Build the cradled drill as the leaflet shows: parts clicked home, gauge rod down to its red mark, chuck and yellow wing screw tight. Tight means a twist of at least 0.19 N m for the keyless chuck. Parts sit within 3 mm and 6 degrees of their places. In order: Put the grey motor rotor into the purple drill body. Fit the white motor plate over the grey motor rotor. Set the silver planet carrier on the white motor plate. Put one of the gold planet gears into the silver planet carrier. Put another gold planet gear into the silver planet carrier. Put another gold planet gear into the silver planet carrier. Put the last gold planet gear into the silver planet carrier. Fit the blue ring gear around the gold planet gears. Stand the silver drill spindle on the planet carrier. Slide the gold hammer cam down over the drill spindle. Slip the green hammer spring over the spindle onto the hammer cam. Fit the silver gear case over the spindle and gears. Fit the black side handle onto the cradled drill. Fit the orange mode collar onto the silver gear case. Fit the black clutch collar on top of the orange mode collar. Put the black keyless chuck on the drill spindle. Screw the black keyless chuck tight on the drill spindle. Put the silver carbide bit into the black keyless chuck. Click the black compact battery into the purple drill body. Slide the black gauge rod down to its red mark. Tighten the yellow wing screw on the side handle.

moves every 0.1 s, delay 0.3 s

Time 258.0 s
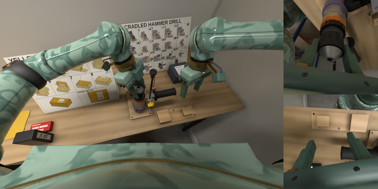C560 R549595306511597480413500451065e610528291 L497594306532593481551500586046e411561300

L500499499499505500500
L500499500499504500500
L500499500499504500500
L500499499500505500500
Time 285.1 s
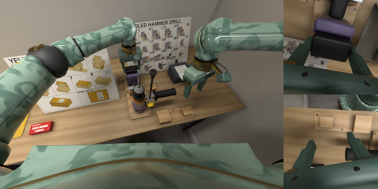C560 R553595306511597479413500451065e612528289 L484613355501600497403500477071e431554306

hold
L499511500
hold
hold
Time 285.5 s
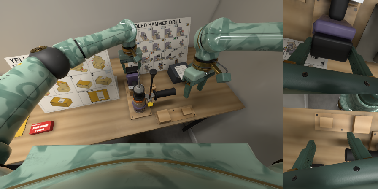C560 R553596306511597480413500452065e612529290 L484613355501600497403500477071e432555307

L499507500
L499503500
L499500500e500504499
L499497500
L500496500
hold
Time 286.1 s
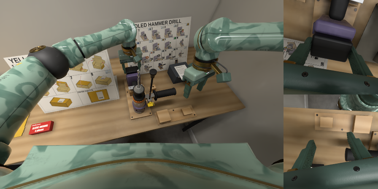C560 R553595306511597479413500451065e612528289 L484613354501600497403500477071e431555306

hold
L500498499500500500500
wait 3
L500499499500500500514
hold
hold
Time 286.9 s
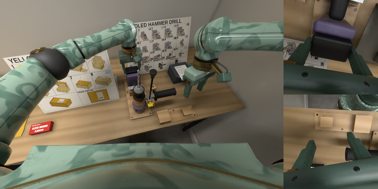C560 R553595306511597479413500452065e612528289 L484613354501600497403500477071e431556306

hold
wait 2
L499489500499500500500
L499476500
L499465500499503500500
